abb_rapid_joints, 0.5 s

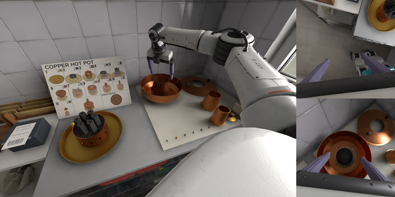R joints 105 52 -107 61 -99 87 -100, 579 -531 1025, 11 -32 -94, -95 -32 0, 121. L joints -12 125 34 121 -52 87 -136, 331 290 1129, 0 0 -100, 0 -100 0, 128. Torso joints 388. Base. Head -40 40. Camera 136 -54 1367, 59 -49 -64, -64 -77 0
T_ROB_R: MoveAbsJ [105.5,51.6,-107.0,61.4,-98.8,87.1,-100.1], vmax, fine, tool0;
T_ROB_R: g_MoveTo 120.6;
T_ROB_L: MoveAbsJ [-12.2,124.9,34.0,121.1,-51.6,86.8,-135.6], vmax, fine, tool0;
T_ROB_L: g_MoveTo 128.0;
Set_torso [388.5];
Set_base [0.0,0.0,0.0];
Set_head [-39.5,39.9];

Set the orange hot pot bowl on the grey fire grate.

T_ROB_R: MoveAbsJ [103.6,51.9,-107.2,62.3,-99.2,85.2,-98.8], vmax, fine, tool0;
